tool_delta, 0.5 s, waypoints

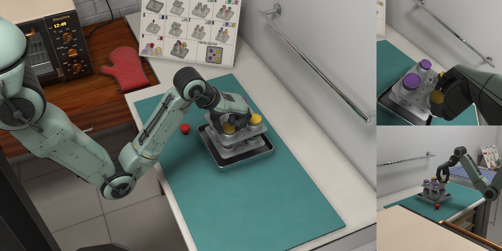R 72 907 860, 0 100 0, 93 0 36, 33, tips 19 29 149, 31 82 149, 8 81 149, -13 52 67. Camera 1866, -4 72 69, 100 6 0

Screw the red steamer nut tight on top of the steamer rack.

R509495473500500498520t500492500i500509501m500509501r500496510
